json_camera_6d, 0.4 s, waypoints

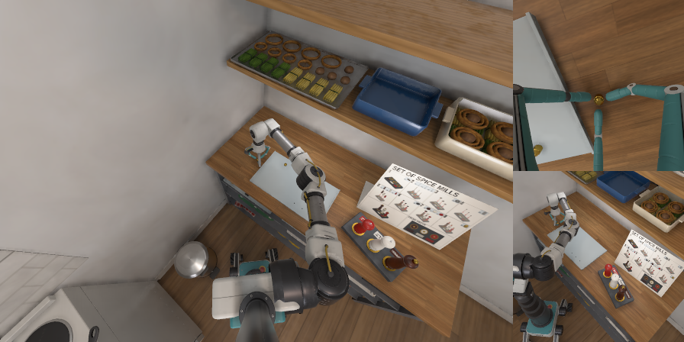R 12 -62 1200, 1 48 88, -10 -87 48, 29, tips 0 -21 167, 19 10 167, -18 10 167. Base. Camera 1009, 0 -48 -88
{"arm": {"position": [0.012, -0.062, 1.200], "rotation": [-0.995, 0.087, -0.040, -0.095, -0.871, 0.481], "gripper": 0.029, "thumb": [0.000, -0.021, 0.167], "index": [0.019, 0.010, 0.167], "middle": [-0.018, 0.010, 0.167]}, "base": [0.000, 0.000, 0.000]}

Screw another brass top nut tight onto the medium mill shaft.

{"arm": {"position": [0.013, -0.059, 1.208], "rotation": [-0.995, 0.086, -0.041, -0.096, -0.873, 0.479], "gripper": 0.029, "thumb": [0.000, -0.021, 0.167], "index": [0.019, 0.010, 0.167], "middle": [-0.018, 0.010, 0.167]}, "base": [0.000, 0.000, 0.000]}
